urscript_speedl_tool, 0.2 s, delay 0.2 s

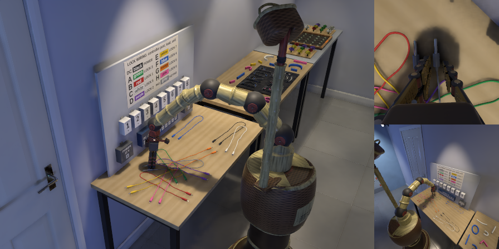R -199 1431 1812, -10 99 -2, -14 0 99, 25. Base. Camera 1453, 1 54 84, 100 -1 0

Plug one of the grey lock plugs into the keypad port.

speedl(in_tool([0.000, 0.000, 0.000, 0.00, 0.00, 0.00]), a=5)
rq_move(255)
set_base([0.000, 0.000, 0.00])
